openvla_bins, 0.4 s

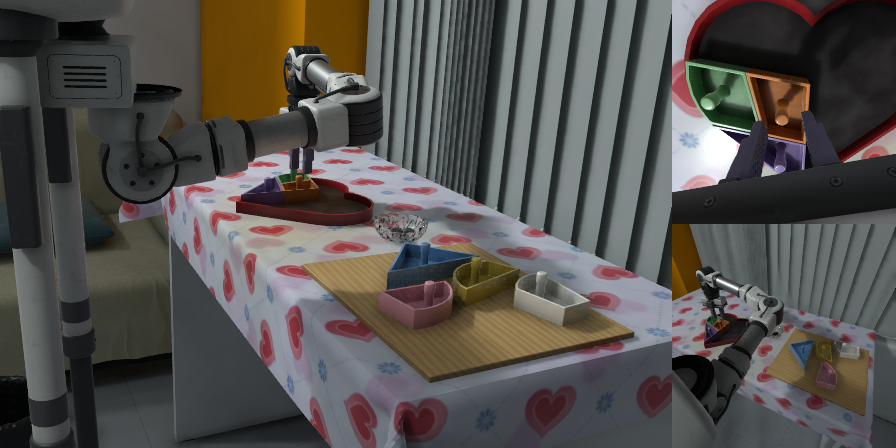R -77 -127 1584, -5 95 31, 62 28 -73, 37. Base. Camera 456, 4 -95 -31

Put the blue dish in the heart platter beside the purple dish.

156 132 76 128 132 129 87 128 128 128
